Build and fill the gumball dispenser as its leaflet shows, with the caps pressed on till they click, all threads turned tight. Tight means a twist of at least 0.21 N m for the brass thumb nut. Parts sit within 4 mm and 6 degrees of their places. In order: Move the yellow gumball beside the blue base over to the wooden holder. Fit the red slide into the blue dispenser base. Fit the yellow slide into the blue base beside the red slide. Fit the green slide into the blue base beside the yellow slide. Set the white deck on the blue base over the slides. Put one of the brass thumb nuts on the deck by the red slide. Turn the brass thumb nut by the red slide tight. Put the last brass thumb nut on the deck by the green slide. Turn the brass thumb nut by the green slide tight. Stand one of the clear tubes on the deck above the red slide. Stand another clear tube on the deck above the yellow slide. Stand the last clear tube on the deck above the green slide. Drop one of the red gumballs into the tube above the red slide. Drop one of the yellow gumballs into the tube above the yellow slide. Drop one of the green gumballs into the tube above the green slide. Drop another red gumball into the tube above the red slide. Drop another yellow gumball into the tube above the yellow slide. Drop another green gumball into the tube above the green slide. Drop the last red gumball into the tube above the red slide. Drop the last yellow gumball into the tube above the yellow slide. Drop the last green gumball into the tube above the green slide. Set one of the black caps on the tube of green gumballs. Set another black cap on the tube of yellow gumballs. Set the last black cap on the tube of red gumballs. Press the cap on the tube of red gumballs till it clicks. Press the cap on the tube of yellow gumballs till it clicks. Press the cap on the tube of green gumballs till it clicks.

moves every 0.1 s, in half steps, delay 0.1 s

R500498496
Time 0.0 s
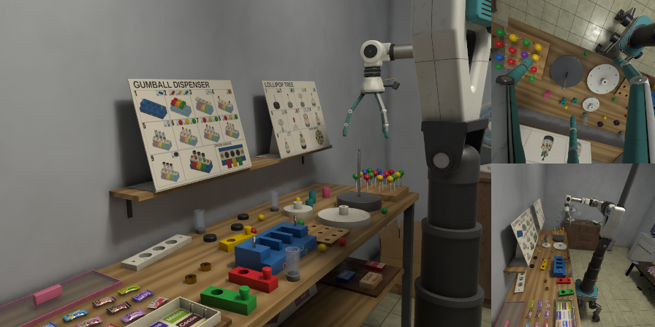C509 R614538626500600500428500431175t500404700i583548700m417548700e695465590

B499505500
B497518500
R498496494 B495534500
B493548500
B492554499
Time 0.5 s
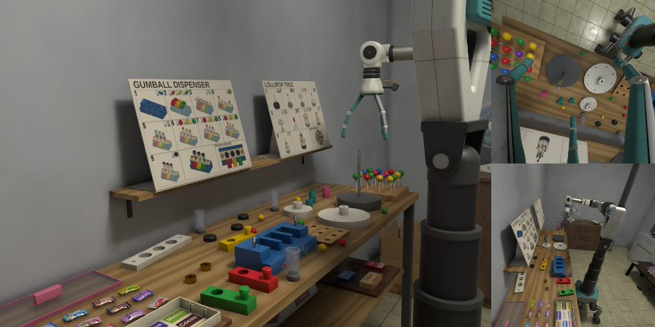C509 R611539621499600499428499431175t500404700i583548700m417548700e691465585

B492551499
B494540500
B496523500
hold
hold
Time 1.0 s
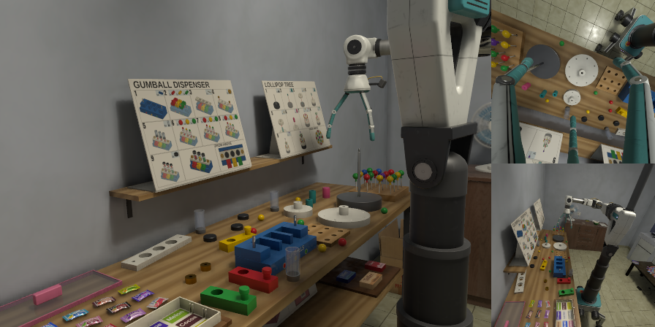C509 R594536600501600501428501431175t500404700i583548700m417548700e677465566

hold
hold
hold
hold
hold
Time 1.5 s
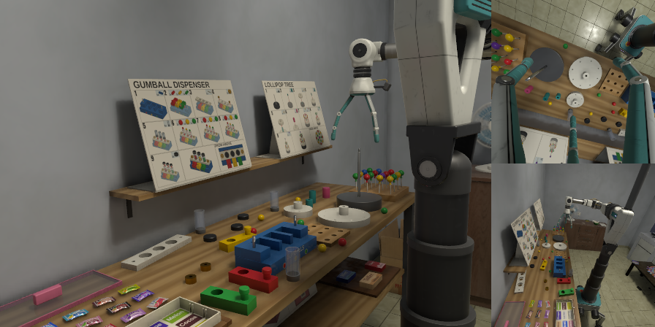C509 R598538605500600499428499431175t500404700i583548700m417548700e679465567

hold
hold
hold
hold
R500498498 B500500500
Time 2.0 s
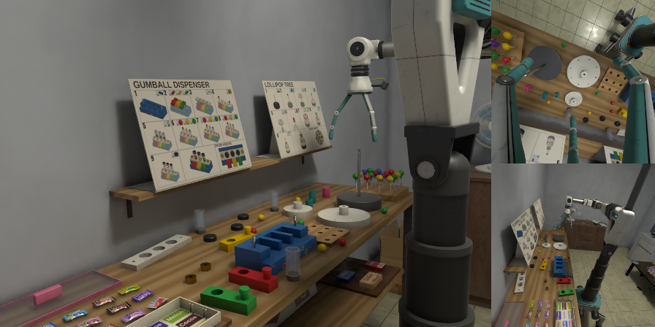C509 R596538603500600500428500431175t500404700i583548700m417548700e678465566

R496498494500498502500
R487500491500494504500
R477502485500486508500
R469506482499480510500
R458510474499474514500
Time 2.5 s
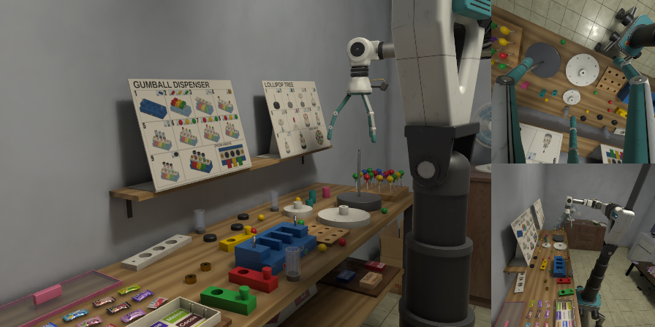C509 R594538602497600500431498428175t500404700i583548700m417548700e678465566

R448512469499470520500
R438512464499464524500
R431510458500458530500
R421510451500454534500
R412508443502450538500
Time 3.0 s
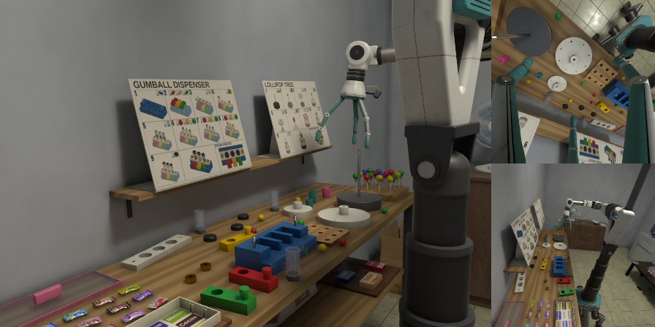C509 R581541595482598496452488413175t500404700i583548700m417548700e677466566

R406504436505448542500
R402498430509446546500
R399490426511446549500
R397484424513448553500
R397474422515450557500
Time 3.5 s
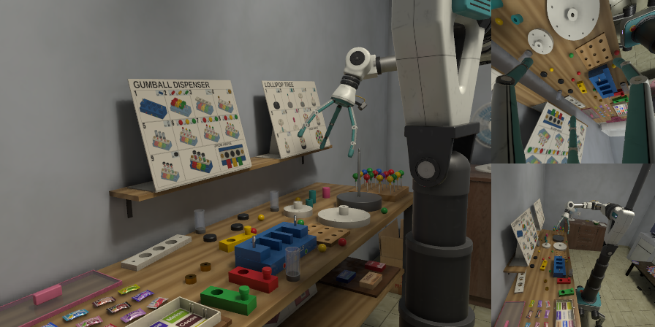C509 R560541581456589488493483402175t500404700i583548700m417548700e677469566

R399466424520454561500
R403458426526458563500
R408450433530464564500
R414444443534472564500
R421440455538482562500e511514491
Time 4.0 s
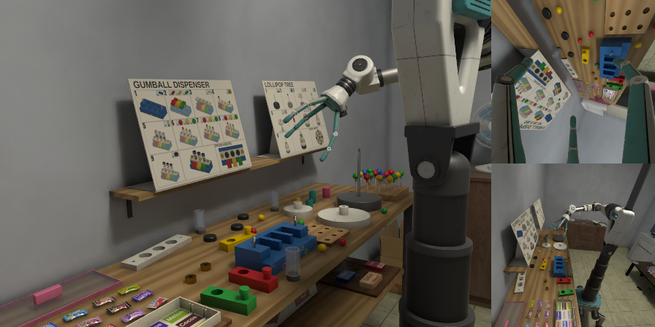C509 R537532566427565482528505404175t500404700i583548700m417548700e678472566

R432438468540492560500e510512491
R441436484541502556500e508514492
R450438507541516548500
R460444532536530538500e506526492
R470452560524544529500e500532494
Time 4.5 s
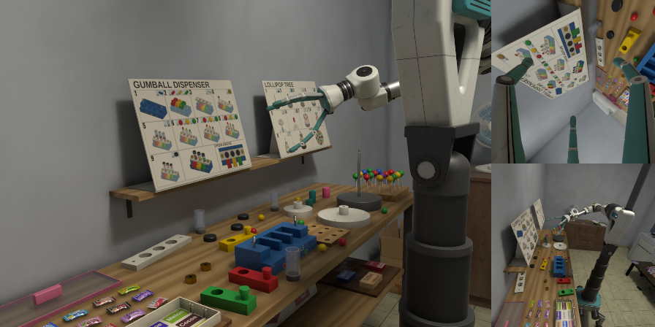C509 R524518563407535494521541411175t500404700i583548700m417548700e678475565

R481472585505556516500e494538496
R490490601486562507500e486534503
R501508608470562498500e480530505
R506522606458560495500
R512532595451556491500
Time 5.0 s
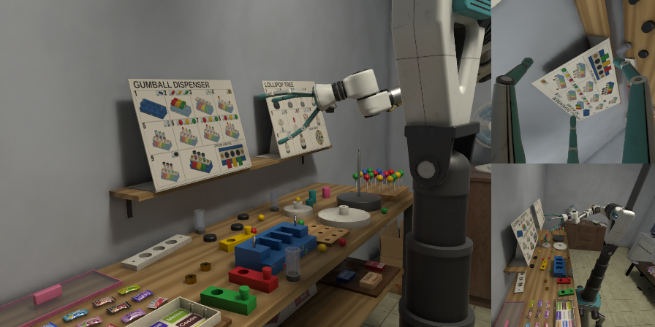C509 R521515587411531532479536409175t500404700i583548700m417548700e675482565

R515538581447554487500
R518542567447550483500
R521544549449546479500
R524544533451542477500e467484522
R527544514452536473500e465474524
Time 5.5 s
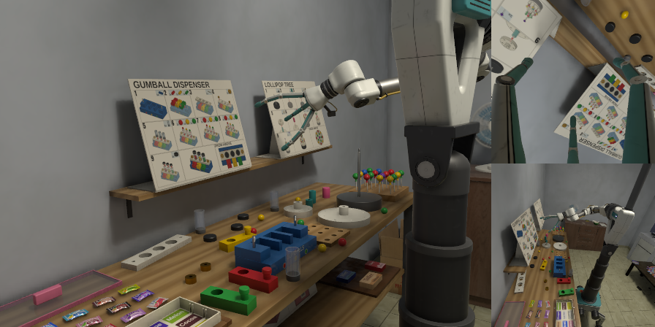C509 R526525602428553545452508413175t500404700i583548700m417548700e669483568

R532542498454532471500e469472522
R535538482456526469500e469470520
R538534466458522466500e471472518
R539528456462518464500e473470518
R543524447464516464500e471466518
